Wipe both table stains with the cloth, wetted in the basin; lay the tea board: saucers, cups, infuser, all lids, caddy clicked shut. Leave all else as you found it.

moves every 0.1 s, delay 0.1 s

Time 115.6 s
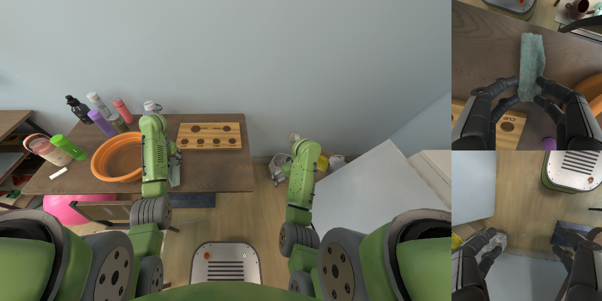C554 R573673331500600499403500474093t518443647i518552647m482552647r482448647e557631259 L435657349500600500403500476031t518524646i518477646m482477646r482523646e447619275 E500553

R446499507500485501500t500508500i500496500m500496500r500504500 L512466517500504500500t500517500i500482500m500482500r500518500
R445500505500485501500t500499500i500495500m500495500r500505500 L510474513500503500500t500515500i500484500m500484500r500516500
R445499503501485501500t500508500i500480498m500480498r500520498 L506483508500502500500
R445498502501485501500t500502500i500499500m500499500r500501500
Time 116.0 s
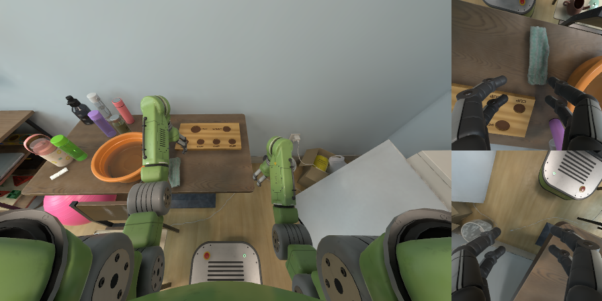C554 R549674334500600500412500453081t518449647i518545647m482545647r482455647e552632259 L440644356499600500402500480071t518544646i518457646m482457647r482543647e448607282 E500553

R445498500500486501500t500506500i500497500m500497500r500503500 L500497499
R445499499500486501500t500500499i500509501m500509501r500491501 L500499499
R447500499500485501500t500500499i500506500m500506500r500494500
R448500499500485501500t500499500 Le501490496
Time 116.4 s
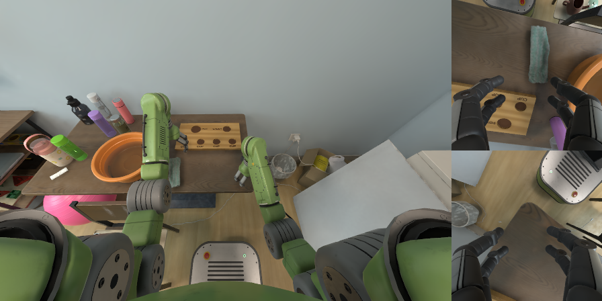C554 R523674334501600500426500433075t518454646i518544647m482544647r482456647e544632263 L440643356500600500402500481077t518547646i518454646m482454646r482546646e448606284 E500553

R454499499500487501500e491500507 Le500490496
R465498498500490501500
R478498499500494501500
R491499499
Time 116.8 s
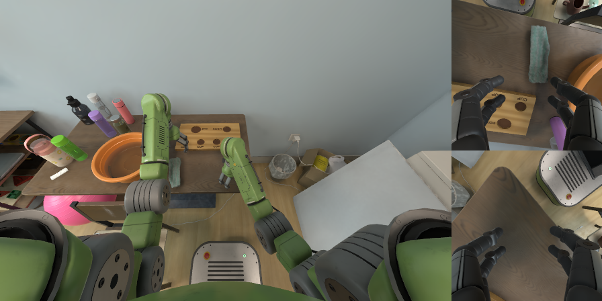C554 R507674333501600500437500422077t518453647i518546647m482546647r482454647e540632266 L440644356500600500402500481077t518547646i518454646m482454646r482546646e448604282 E500553

hold
hold
hold
hold
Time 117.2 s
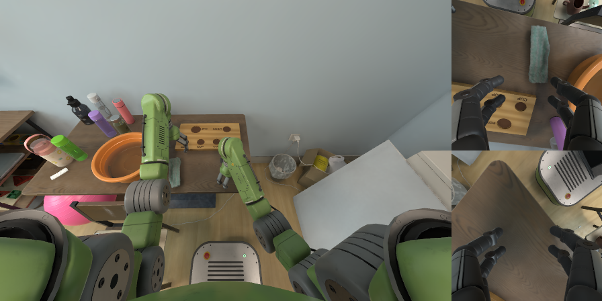C554 R506674333500600500437500422077t518453647i518546647m482546647r482454647e539632266 L440644356500600500402500481077t518547646i518454646m482454646r482546646e448604282 E500553

hold
R501500500 L501499499
R502500500
hold
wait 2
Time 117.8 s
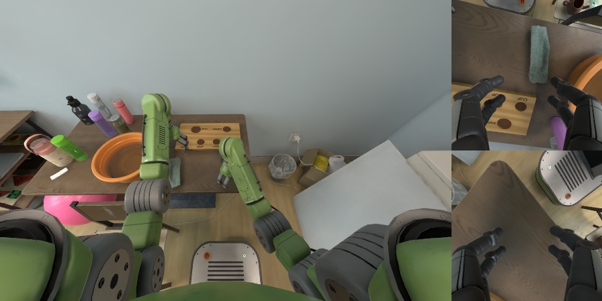C554 R506674333500600500437500422077t518453647i518546647m482546647r482454647e539632266 L440644356500600500402500481077t518547646i518454646m482454646r482546646e448604282 E500553

B497503504
B488510516
B476520533
B466528548
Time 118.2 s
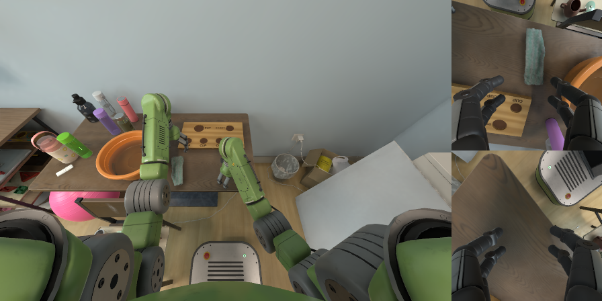C555 R505675332499600499437499422077t518453647i518546647m482546647r482454647e536631263 L439644355499600500402499481077t518547646i518454646m482454646r482546646e446603280 E500553

B459533556
B457534558
B461531553
B470524542
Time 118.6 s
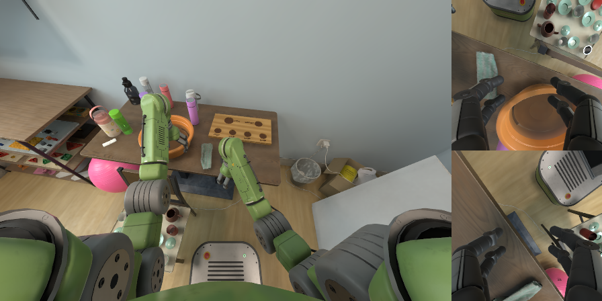C554 R507674333500600500437500422077t518453647i518546647m482546647r482454647e544632268 L441644356500600501402500481077t518547646i518454646m482454646r482546646e453604286 E500553

B482514526
B492506511
B494506506
B487515512
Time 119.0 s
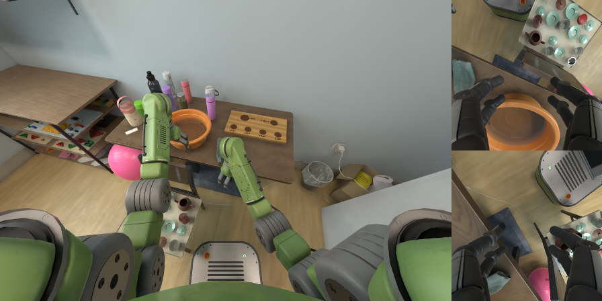C554 R507674334500600500437500422077t518453647i518546647m482546647r482454647e540632268 L441644357500600501402500481077t518547646i518454646m482454646r482546646e449604284 E500553

B477527521
B469536528
B463543532
B459546535
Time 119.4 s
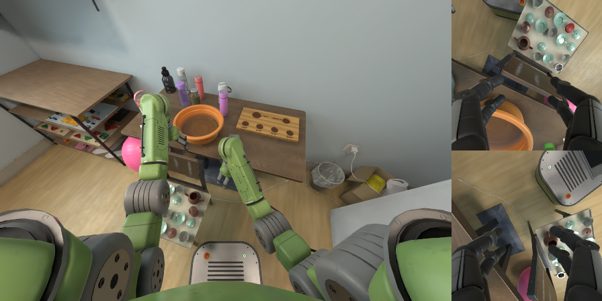C554 R505674332500600500438500422077t518453647i518546647m482546647r482454647e541632266 L439644355499600500402499481077t518547646i518454646m482454646r482546646e450603283 E500553

B458546536
B460543535
B465539532
B470533527
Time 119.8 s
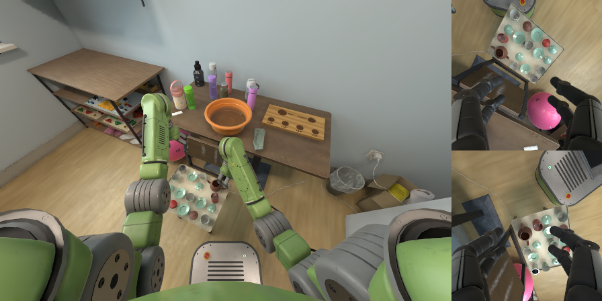C554 R507674334500600500437500422077t518453647i518546647m482546647r482454647e540632267 L441644357500600500402500481077t518547646i518454646m482454646r482546646e449604283 E500553

B477526521
B486516513
hold
hold
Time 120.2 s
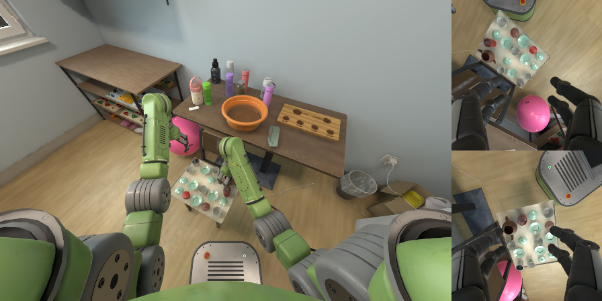C554 R508674334500600500437500422077t518453647i518546647m482546647r482454647e541632268 L441644357500600501402500481077t518547646i518454646m482454646r482546646e451604285 E500553

hold
hold
hold
hold
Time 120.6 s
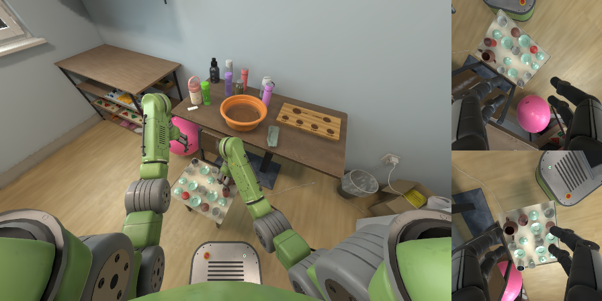C554 R506674333500600500437499422077t518453647i518546647m482546647r482454647e538632266 L440644356499600500402499481077t518547646i518454646m482454646r482546646e448604282 E500553

hold
hold
hold
hold
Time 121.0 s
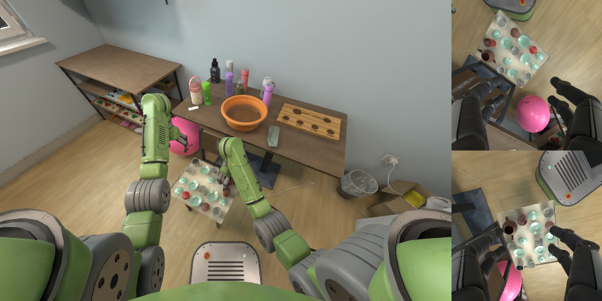C554 R506674333500600500437500422077t518453647i518546647m482546647r482454647e539632266 L440644356500600500402500481077t518547646i518454646m482454646r482546646e448604283 E500553

R500503499e500504501 L500503499e500504501
R500509498e500510501 L500509498e500510501
R500516499e500517501 L500516498e500517501
R501521499e500521501 L501521499e500521501
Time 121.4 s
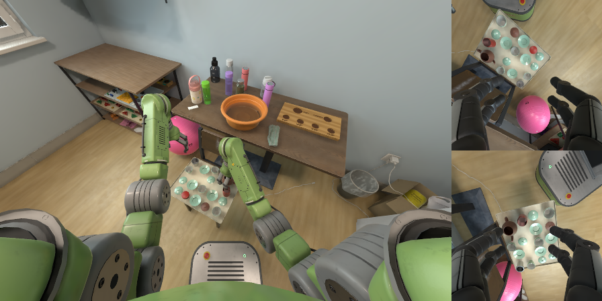C554 R506674333500600500437500422077t518453647i518546647m482546647r482454647e539631266 L440644356500600500402500481077t518547646i518454646m482454646r482546646e448603283 E500553

R501526500e500524500 L501526499e500525501
R501527500e500524500 L501526499e500526501
R500524499e500523500 L500524499e500524501
R500521498e500522500 L500521499e500522501
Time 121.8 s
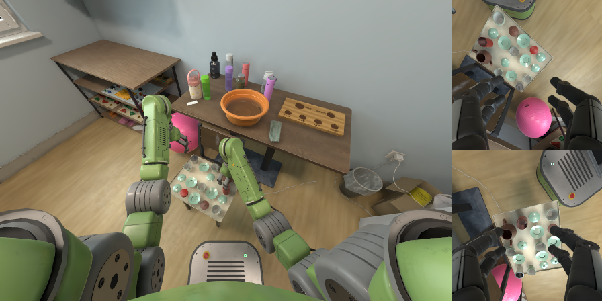C554 R506676333500600500437500422077t518453647i518546647m482546647r482454647e539631266 L440646356500600500402500481077t518547646i518454646m482454646r482546646e448603282 E500553

R500520499e500521501 L500519499e500521501
R500520499e500521501 L501518499e500521501
R501521499e500522501 L501520499e500521501
R501521499e500522501 L500521499e500521501
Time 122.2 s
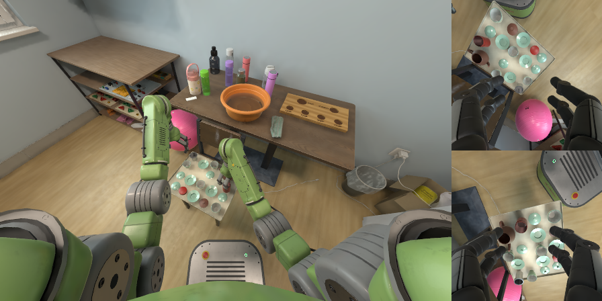C554 R506676333500600500437500422077t518453647i518546647m482546647r482454647e539632266 L440645356500600500402500481077t518547646i518454646m482454646r482546646e448605282 E500553

R500521500e500522501 L500522499e500522501
R500520500e499522501 L501521499e500522501
R500519499e500521501 L501519499e500521501
R500515499e500519501 L500515499e500518502
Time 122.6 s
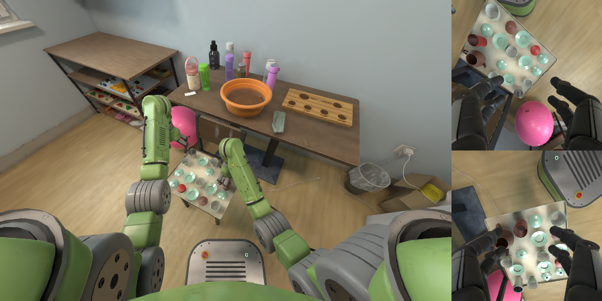C554 R506675333500600500437500422077t518453647i518546647m482546647r482454647e539632266 L440645356500600500402500481077t518547646i518454646m482454646r482546646e448604282 E500553

R501510499e499513501 L500509500e500512502
hold
L501499499
hold
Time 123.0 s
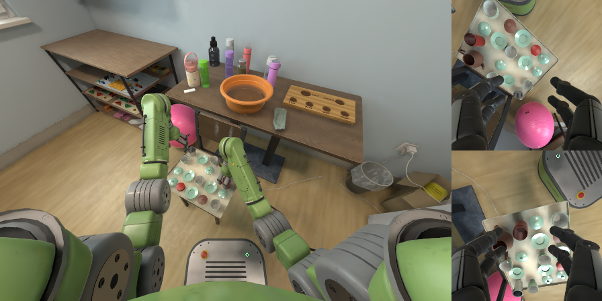C554 R506675333500600500437500422077t518453647i518546647m482546647r482454647e539632266 L440644356500600500402500481077t518547646i518454646m482454646r482546646e448604283 E500553

hold
hold
L500510500500499500500
L500521500
L501534499500498500500
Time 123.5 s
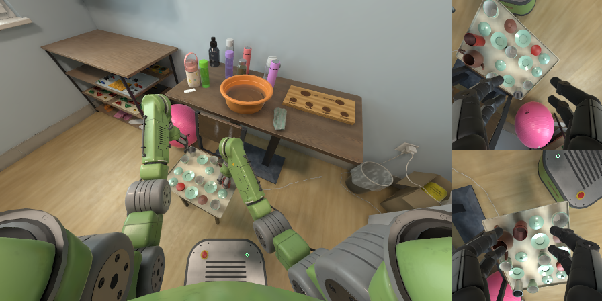C554 R506675333500600500437500422077t518453647i518546647m482546647r482454647e539632266 L440646356500600500402500481077t518547646i518454646m482454646r482546646e448605283 E500553

L501542500500497500500
L502547500500496500500
L501549500501496500500
L501550500501496500500
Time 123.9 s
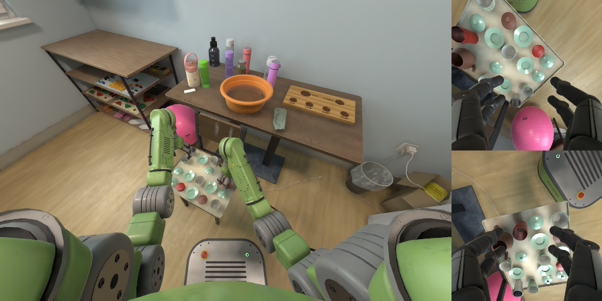C554 R506675333500600500437500422077t518453647i518546647m482546647r482454647e539632266 L441666357500600499403500476077t518547646i518454646m482454646r482546646e449618281 E500553

R500499499 L501549500501496500500
L502549500501496500500
L502550500501497500500
L501547500501497500500
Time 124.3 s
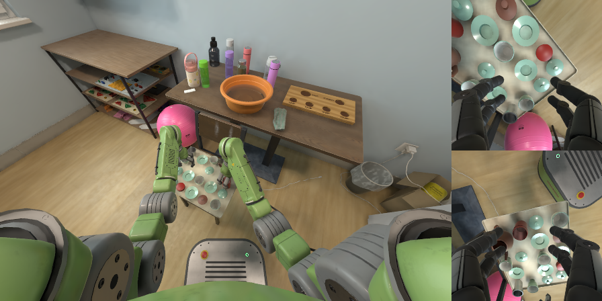C554 R506675333500600500437500422077t518453647i518546647m482546647r482454647e539632266 L441686357500600499404500471077t518547646i518454646m482454646r482546646e449625281 E500553

L500544500501497500500
L500535500501497500500
L501525499
L501513499
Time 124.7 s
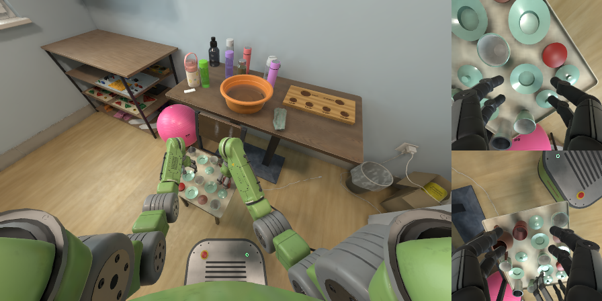C554 R506675333500600500437500422077t518453647i518546647m482546647r482454647e539632266 L441706357500600499406500466077t518547646i518454646m482454646r482546646e449629282 E500553

hold
hold
hold
hold
hold
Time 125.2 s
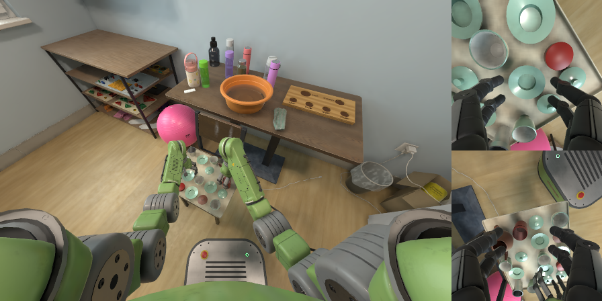C554 R506675333500600500437500422077t518453647i518546647m482546647r482454647e539632266 L441708357500600500406500466077t518547646i518454646m482454646r482546646e449629282 E500553

L499499500
hold
hold
hold
L501509499
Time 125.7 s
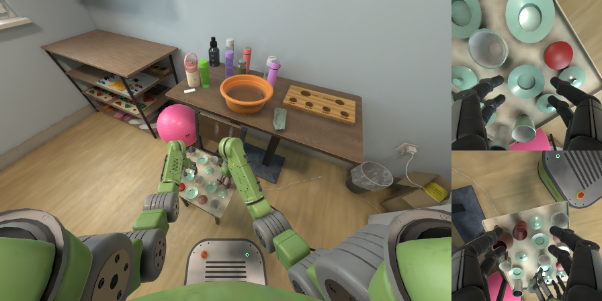C554 R506675333500600500437500422077t518453647i518546647m482546647r482454647e539632266 L441708358500600500406500466077t518547646i518454646m482454646r482546646e449629282 E500553

L501518500
L500520500
L500517500
L500510499
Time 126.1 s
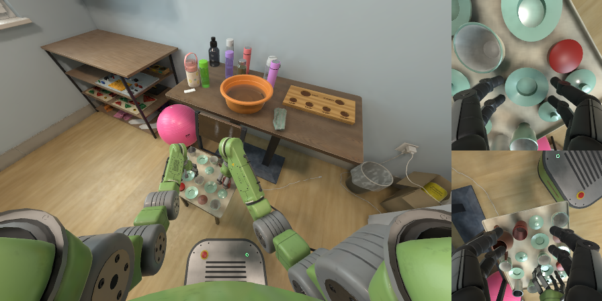C554 R506675333500600500437500422077t518453647i518546647m482546647r482454647e539632266 L441716357500600499406500466077t518547646i518454646m482454646r482546646e448629285 E500553

L500502500
hold
L500499499t500497500i500503500m500503500r500497500
Lt500494500i500506500m500505500r500495500
Lm500505500r500495500
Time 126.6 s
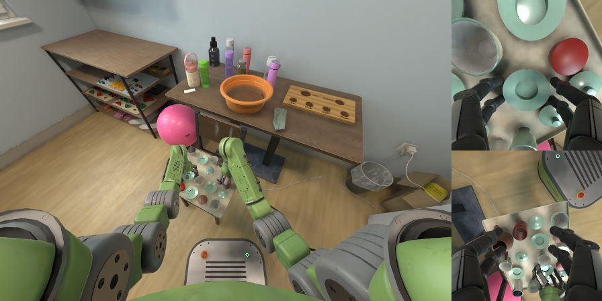C554 R506675333500600500437500422077t518453647i518546647m482546647r482454647e539632266 L441717358500600500406500466072t518544646i518456646m482456646r482544646e448630285 E500553

Lt500495500i500505500m500505500r500495500
Lt500499500i500502500m500502500r500498500
Lt500499500i500502500m500502500r500498500
Lt500499500m500502500r500498500
Li500502500
Li500501500
Lt500499500i500502500m500502500r500498500
hold
R499501500 L500498499
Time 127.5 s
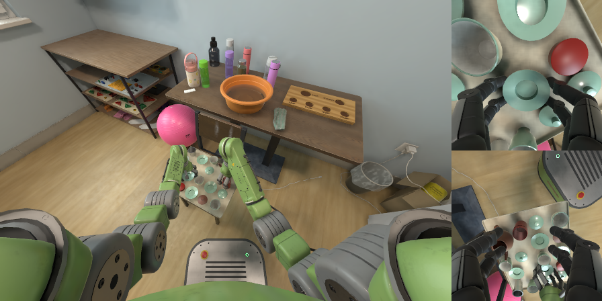C554 R506675333500600500437500422077t518453647i518546647m482546647r482454647e539632266 L441717358500600500406500466062t518539646i518461646m482462647r482538647e448630285 E500553

R491506501500498500500 L500492499t500498500i500502500
R481513503501497500500 L500485500
R470521505501495500500 L500479501
R462527507500493500500 L498474501t500499500
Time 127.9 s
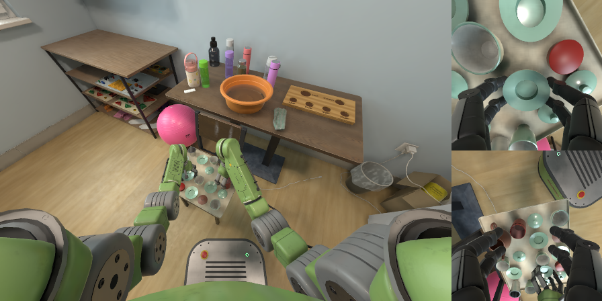C554 R500679334500600500440500420077t518453647i518546647m482546647r482454647e535633269 L441713358500600500406500466061t518539647i518462646m482462647r482538647e448630283 E500553

R458531508500493500500 L494472502500499500500i500501500
R459534508501493501500 L490473504500497500500
R466538506501494501500 L487475507500496500500
R476540504501496501500 L485478507499497500500
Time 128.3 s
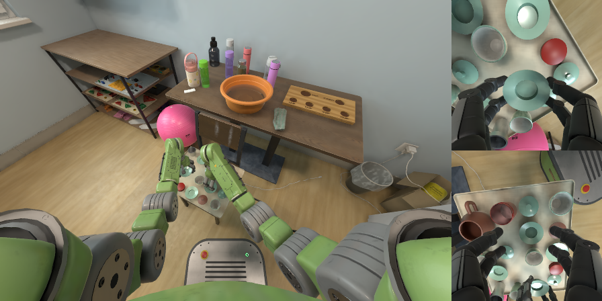C554 R485691337501600499448500415077t518453647i518546647m482546647r482454647e528632274 L438703359500600501407500464061t518539647i518462646m482462647r482538647e448628283 E500553

R487536502 L485483507499497500500
R496528500501499502500 L488488506500497500500
R500515499 L493494503
hold
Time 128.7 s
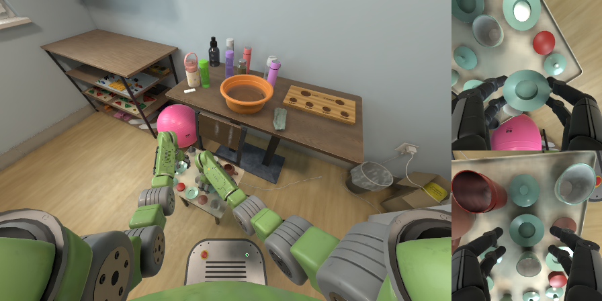C554 R478707339501600499451500413077t518453647i518546647m482546647r482454647e523630278 L432696362500600500409500460061t518539647i518462646m482462647r482538647e445625286 E500553

R501500499
hold
hold
hold
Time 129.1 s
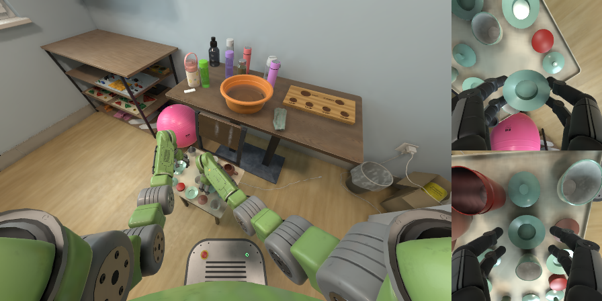C554 R478708339500600500452500413077t518453647i518546647m482546647r482454647e524631278 L432695362500600500409500459061t518539647i518462646m482462647r482538647e445625286 E500553

R501508499
R501517499
R501519499500500499500
R501516499
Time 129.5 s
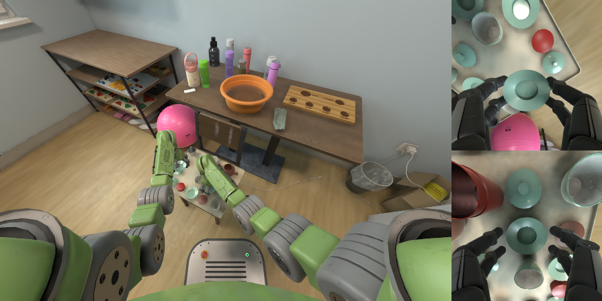C554 R478714338501600500452500413077t518453647i518546647m482546647r482454647e522630279 L432695362500600500409500459061t518539647i518462646m482462647r482538647e445625286 E500553

R501509500
hold
R500498500
Rt500503500i500497500m500497500r500503500
Rt500505500i500495500m500495500r500505500
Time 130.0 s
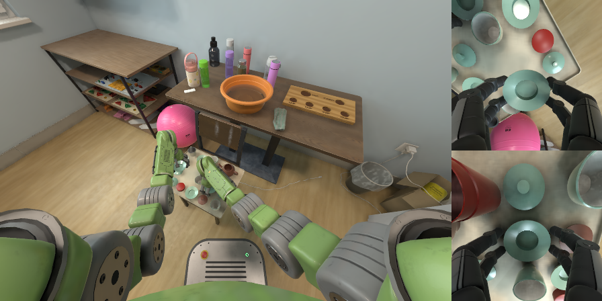C554 R478717339501600500452500413077t518453647i518546647m482546647r482454647e522630280 L432695362500600500409500459061t518539647i518462646m482462647r482538647e445625286 E500553

Rt500505500i500495500m500495500r500505500
Rt500505500i500495500m500495500r500505500
Rt500501500i500498500m500498500r500502500
Rt500501500i500498500m500498500r500502500
